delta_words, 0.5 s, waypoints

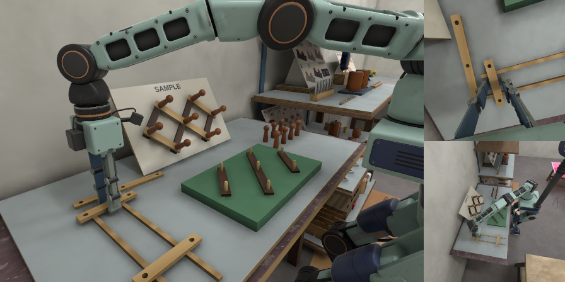R -227 308 457, 0 100 0, 74 0 -67, 36. Base. Camera 1073, 0 36 93, 100 0 0

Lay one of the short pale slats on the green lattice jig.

R right 0 close 36 B500500500
